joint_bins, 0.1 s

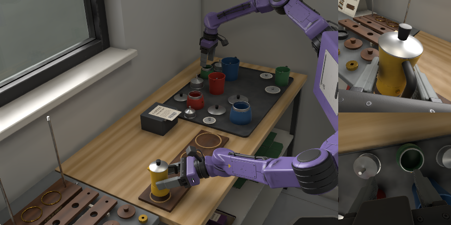R joints 136 59 4 64 -29 -67 27, 501 -642 109, 11 -6 -99, -50 -86 0, 69. L joints 80 43 70 94 -24 59 93, 688 195 84, 95 -1 -31, -1 -100 0, 54. Torso joints 696. Camera 592 1180 940, 5 -85 -52, -100 -3 -5

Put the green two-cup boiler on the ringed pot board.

123 128 130 123 131 127 124 187 128 128 128 128 128 128 128 119 128
